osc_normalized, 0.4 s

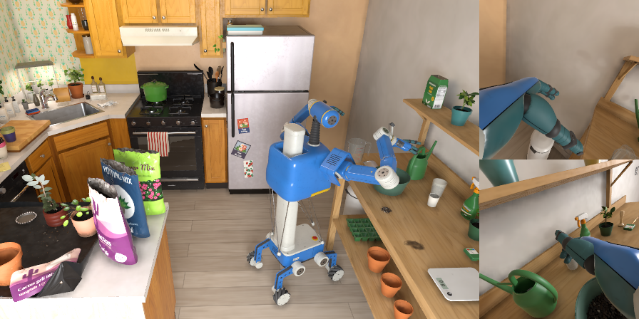R 488 -357 230, 82 17 -55, 16 -98 -8, 0, tips 64 95 79, 23 80 105, 5 84 111. L 455 227 236, 44 -73 -53, -87 -48 -6, 96, tips 15 12 123, 21 -106 124, 4 -106 125. Base. Camera -1229 -1535 1150, 39 79 -48, 90 -44 0

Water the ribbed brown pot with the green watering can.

[0.128, -0.009, -0.075, -0.006, 0.099, -0.017, 1.00, 0.000, 0.000, 0.000, 0.000, 0.000, 0.000, 0.000, 0.000, 0.000, 0.002, -0.002, 0.000, 0.000, 0.000, 0.000, -1.00, 0.000, 0.000, 0.000, 0.000, 0.000, 0.000, 0.000, 0.000, 0.000, 0.000, 0.000, 0.000]
